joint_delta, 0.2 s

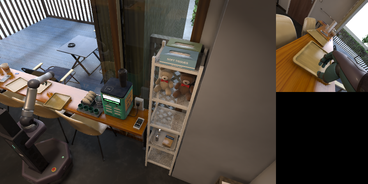R joints -2 41 19 73 41 60 -95, 578 281 73, 0 21 -98, 0 98 21, 18, tips 15 31 124, 24 64 125, 6 63 125, -10 40 66, -22 39 59. Torso joints 470. Base. Camera -531 -1359 1474, 68 26 -68, 36 -93 0

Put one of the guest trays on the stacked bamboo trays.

R497503501496500495501501t500500500i500500500m500500500r500500499l500500500 B500500500
